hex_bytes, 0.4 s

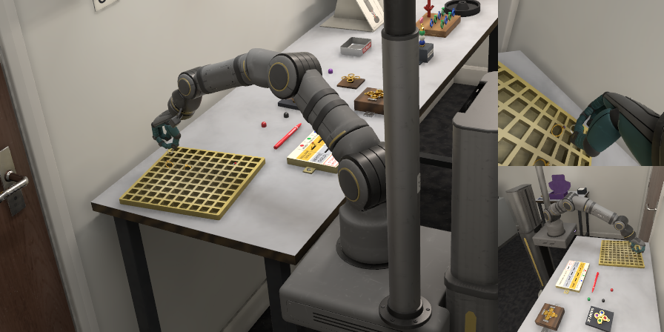R -299 942 1754, -1 100 0, -82 -1 57, 0, tips 15 33 90, 16 43 92, 6 37 61. Base. Camera 1844, -5 50 86, 99 11 0

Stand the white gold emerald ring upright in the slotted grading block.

78273A7F88007FF7C7FE27FE80C7FB8008008008017FF7F0800800800
